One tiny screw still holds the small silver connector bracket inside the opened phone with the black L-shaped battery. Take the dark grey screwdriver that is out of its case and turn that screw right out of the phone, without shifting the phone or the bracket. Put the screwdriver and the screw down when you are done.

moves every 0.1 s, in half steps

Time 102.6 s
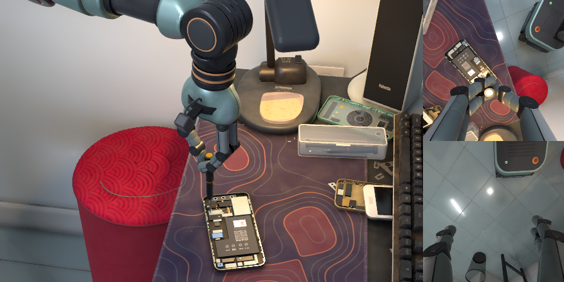C540 R325691341500600500581500558126t500425646i512574647m488574647e280649404 L495677450491600500415492551000t500505645i512496646m488496646e433618493

L494500497500440500500
L495500498500442500500
L496500497500442500500
L495500496502440499500
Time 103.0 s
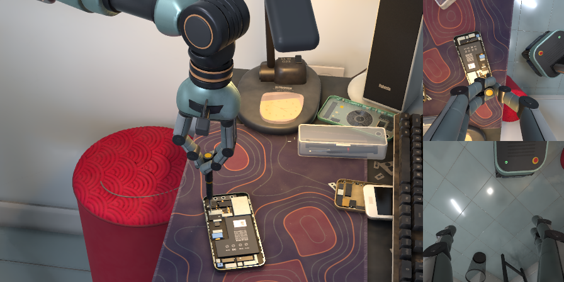C540 R325691341500600500581500558126t500425646i512574647m488574647e280649404 L495677449492600497401492511000t500505645i512496646m488496646e433618495

L496500497500440500500
L498500497500442500500
L498500497500442500500
L498500497500440500500
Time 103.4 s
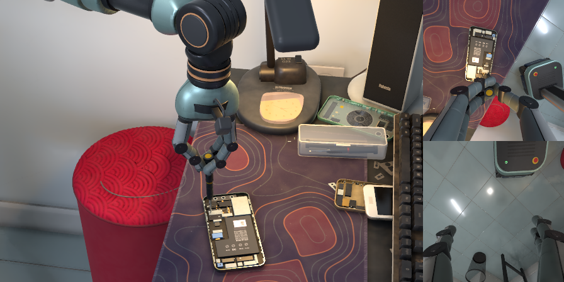C540 R325691341500600500581500558126t500425646i512574647m488574647e280649404 L495677448494600494403492475000t500505645i512496646m488496646e432618497

L498500497500440500500
L498500497500442500500
L499500498500440500500
L499500498500440500500
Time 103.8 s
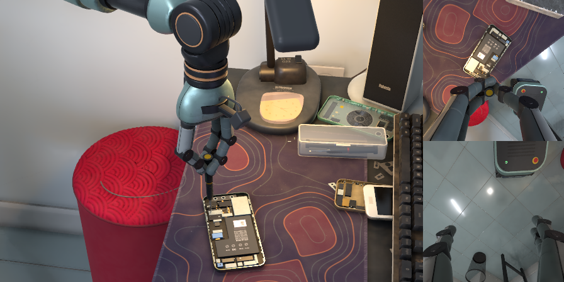C540 R325691341500600500581500558126t500425646i512574647m488574647e280649404 L495677447496600492422492437000t500505645i512496646m488496646e432618499

L502500499500442500500
L502500499500442500500
L502500499500440500500
L502500499500440500500
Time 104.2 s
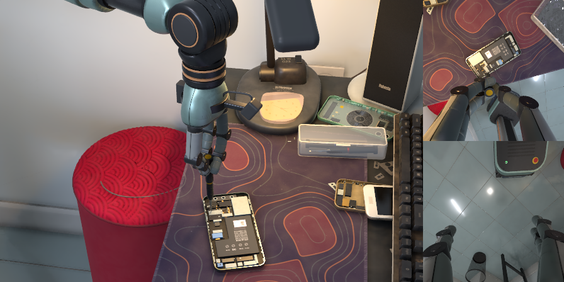C540 R325691341500600500581500558126t500425646i512574647m488574647e280649404 L496677447500600491459492409000t500505645i512496646m488496646e431618499

L502500499500440500500
L502500499500440500500
L500500500500440500500
L501500502500442500500
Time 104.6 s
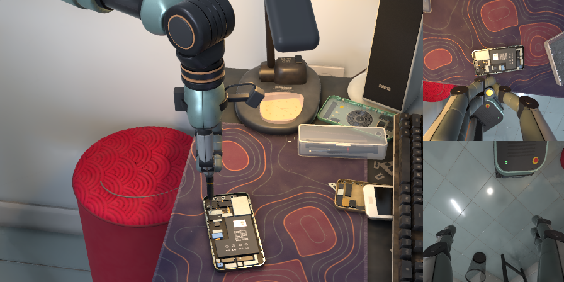C540 R325691341500600500581500558126t500425646i512574647m488574647e280649404 L496677447504600492501492400000t500505645i512496646m488496646e431619500

L501500502500442500500
L503500501500442500500
L502500499502442499500
L501500502500442500500
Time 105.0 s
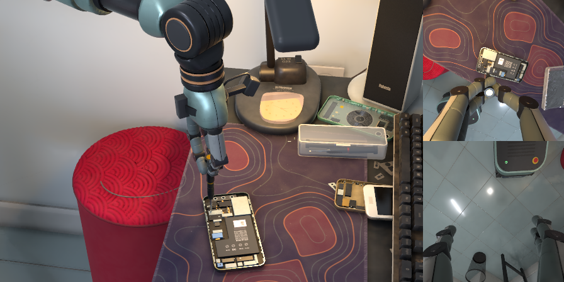C540 R325691341500600500581500558126t500425646i512574647m488574647e280649404 L497677447506600494537492407000t500505645i512496646m488496646e431619499

L499500503499454498500
L499500503500476500500
L497500502500492500500
hold
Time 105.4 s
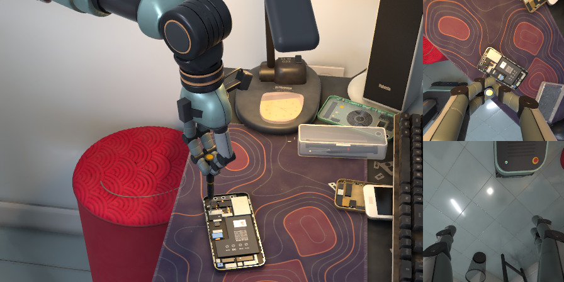C540 R325691341500600500581500558126t500425646i512574647m488574647e280649404 L498677447508600496559492420000t500505645i512496646m488496646e431620498

hold
L498496501
L498492501500502500500
L497486499502510499500t500494497i500504498m500503499
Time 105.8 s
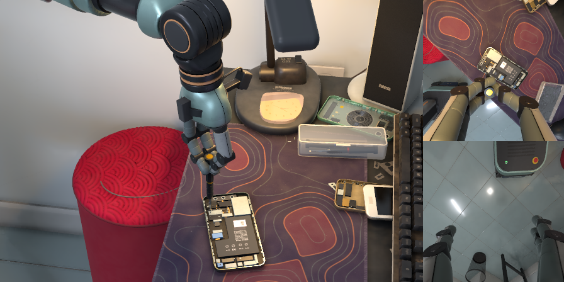C540 R325691341500600500581500558126t500425646i512574647m488574647e280649404 L498677447508600496559492420000t500505645i512496646m488496646e431619499

L495480498502522499500t500496498i500503499
L486480499502530499500
L475482500502536499500m500503499
L469488497503538498500
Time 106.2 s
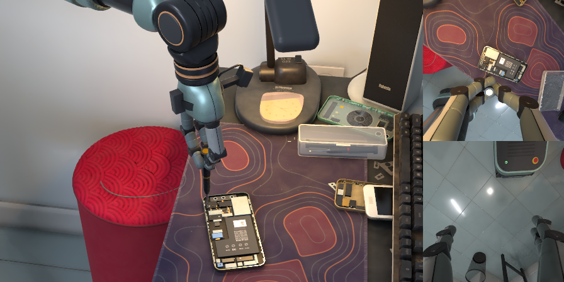C540 R325691341500600500581500558126t500425646i512574647m488574647e280649404 L495673447508600496542493409000t500505645i512495646m488496646e431618501

L468492495503538498500
L473498497503536498500
L484498500502532499500
L491496500500518500500
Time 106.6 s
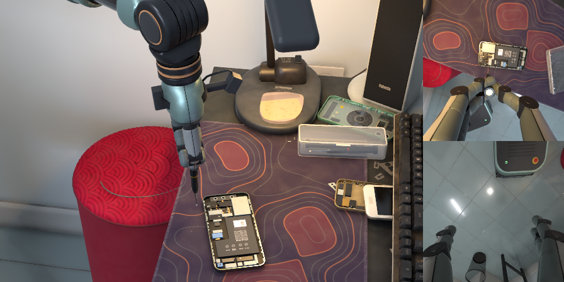C540 R325691341500600500581500558126t500425646i512574647m488574647e280649404 L491673446508600497519495402000t500505645i512495646m488496646e429619504

L496496500500506500500
hold
hold
L493496495505516497500
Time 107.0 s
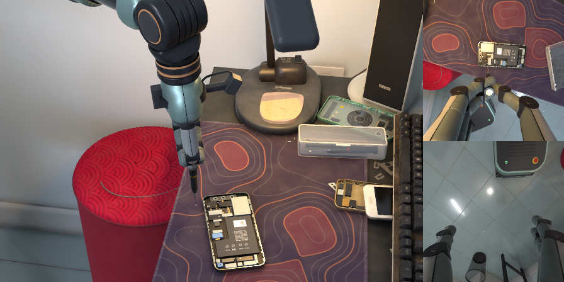C540 R325691341500600500581500558126t500425646i512574647m488574647e280649404 L490673446508600496514495401000t500505645i512495646m488496646e429619505

L486494492510536494500
L482494489520558491500
L485496490526572490500
L491500492532576491500
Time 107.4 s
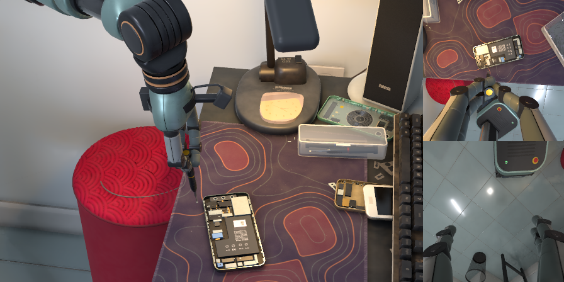C540 R325691341500600500581500558126t500425646i512574647m488574647e280649404 L488672444512599503483506402000t500505645i512495646m488496646e427623500

L494506497536578491500
L495510503539576492500
L495512507542576493500
L497516511545572495500
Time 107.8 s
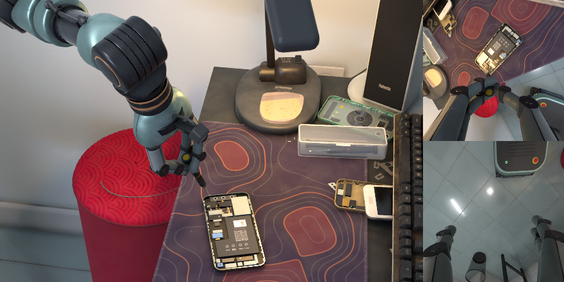C540 R325691341500600500581500558126t500425646i512574647m488574647e280649404 L488674445526594521431534436000t500505645i512495646m488496646e422630493

L499518514550572499500
L500518516552566503500
L496518518556566505500
L496518521558564509500
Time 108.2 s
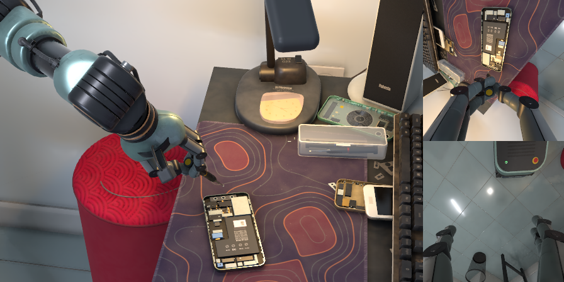C540 R325691341500600500581500558126t500425646i512574647m488574647e280649404 L488679448540583538412546493000t500505645i512495646m488496646e414637487

L494516522559560511500
L491516521561558511500
L491514521563556515500
L489514522565556518500
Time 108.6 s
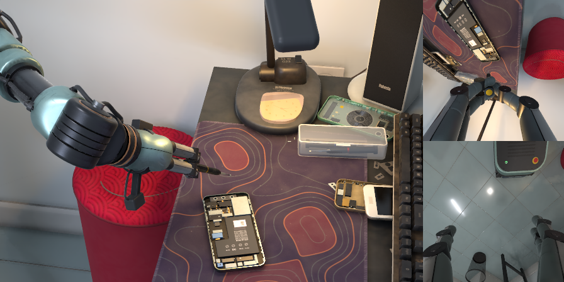C540 R325691341500600500581500558126t500425646i512574647m488574647e280649404 L487682453553567552417528548000t500505645i512495646m488496646e405641484

L491512521565552518500
L490512519569550521500
L488512516569546521500
L486512515570546522500
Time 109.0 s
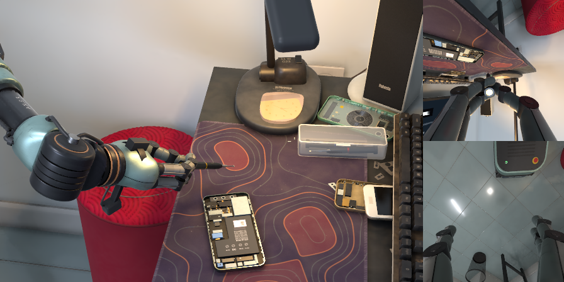C540 R325691341500600500581500558126t500425646i512574647m488574647e280649404 L486685457565548559440485578000t500505645i512495646m488496646e397645483

L486510515570544522500
L489508513571540524500
L488512511573538523500
L488510511573538523500
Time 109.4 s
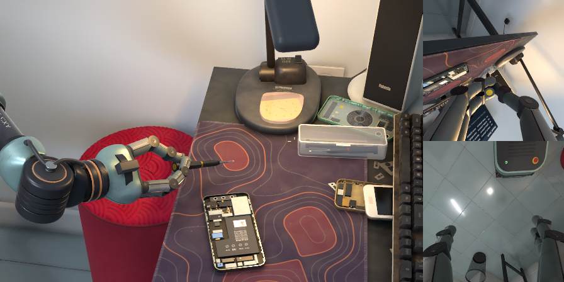C540 R325691341500600500581500558126t500425646i512574647m488574647e280649404 L484687459576530558470437571000t500505645i512495646m488496646e390647484

L488512511575536522500
L490510510575534522500
L488514511576534521500
L488516511578532520500
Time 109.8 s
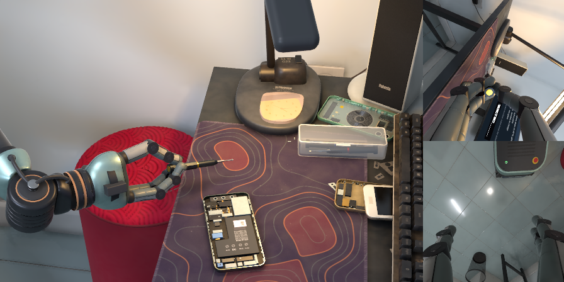C540 R325691341500600500581500558126t500425646i512574647m488574647e280649404 L482689461586513548497405531000t500505645i512495646m488496646e385648488

L489516513577530519500
L492514514576530517500
L493514516578530516500
L491516517579528513500
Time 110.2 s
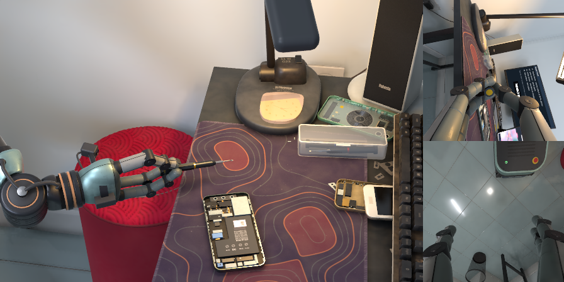C540 R325691341500600500581500558126t500425646i512574647m488574647e280649404 L481692463594503534510402480000t500505645i512495646m488496646e381648495

L492518518579528510500
L494518522578528509500
L495516524580528508500
L495516524581526505500
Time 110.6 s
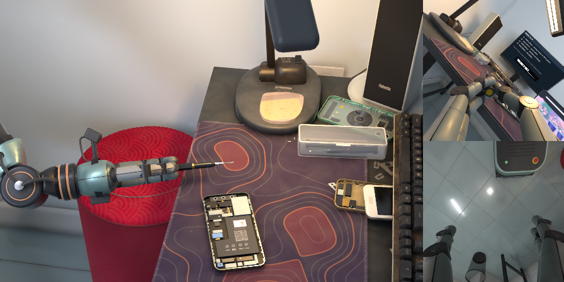C540 R325691341500600500581500558126t500425646i512574647m488574647e280649404 L479696466599496514507431428000t500505645i512495646m488496646e379647503

L496518525579526501500
L495516528572526501500
L498512524562522500500
L498510517547516499500
